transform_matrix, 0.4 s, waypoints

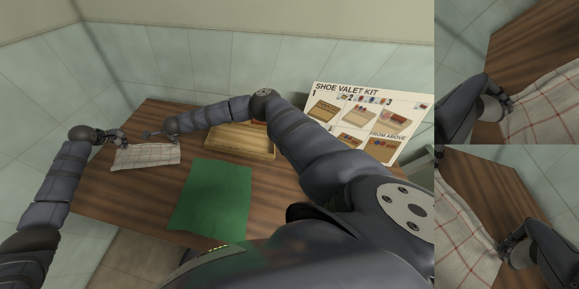R 622 -10 23, 0 0 -100, 100 -1 0, 0, tips 15 36 124, 25 45 124, 5 47 125, -10 43 56, -22 42 51. L 686 223 20, 0 0 -100, -97 26 0, 0, tips 13 -41 124, 18 -51 126, 3 -48 124, -10 -43 56, -22 -42 51. Base. Head -22 52. Camera 120 -28 580, 57 -23 -79, -38 -92 0
right matrix: 0.005 1.000 -0.001 0.622 1.000 -0.005 0.003 -0.010 0.003 -0.001 -1.000 0.023; gripper: 0.000; thumb: 0.015 0.036 0.124; index: 0.025 0.045 0.124; middle: 0.005 0.047 0.125; ring: -0.010 0.043 0.056; little: -0.022 0.042 0.051
left matrix: -0.261 -0.965 -0.002 0.686 -0.965 0.261 -0.005 0.223 0.005 0.000 -1.000 0.020; gripper: 0.000; thumb: 0.013 -0.041 0.124; index: 0.018 -0.051 0.126; middle: 0.003 -0.048 0.124; ring: -0.010 -0.043 0.056; little: -0.022 -0.042 0.051
base: 0.000 0.000 0.000
head: -0.390 0.907

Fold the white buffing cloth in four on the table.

right matrix: 0.004 1.000 -0.001 0.622 1.000 -0.004 0.002 -0.010 0.002 -0.001 -1.000 0.023; gripper: 0.020; thumb: 0.015 0.026 0.124; index: 0.024 0.066 0.127; middle: 0.007 0.068 0.125; ring: -0.010 0.041 0.063; little: -0.021 0.040 0.057
left matrix: -0.261 -0.965 -0.001 0.686 -0.965 0.261 -0.004 0.223 0.004 0.000 -1.000 0.020; gripper: 0.020; thumb: 0.015 -0.026 0.124; index: 0.024 -0.068 0.126; middle: 0.006 -0.068 0.125; ring: -0.010 -0.040 0.064; little: -0.021 -0.039 0.057
head: -0.389 0.907
